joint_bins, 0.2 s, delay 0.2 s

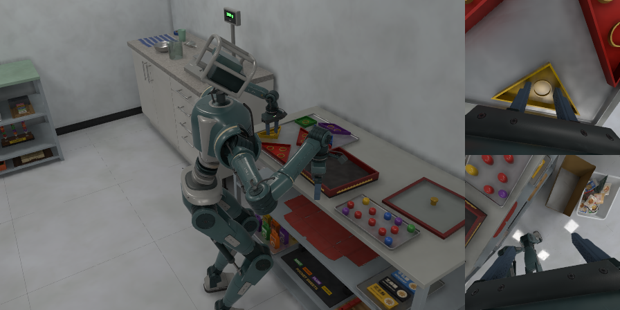R joints 143 94 -118 124 -78 112 -128, 298 -405 216, 0 -1 -100, -32 -95 1, 110. L joints 106 81 -123 115 -96 73 -36, 361 388 24, 0 0 -100, -94 -34 0, 44. Torso joints 341. Base. Camera -210 -1566 1118, 15 84 -52, 98 -20 -5

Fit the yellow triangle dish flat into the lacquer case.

128 128 128 128 128 128 128 255 128 128 128 128 128 128 128 90 128 128 128 128
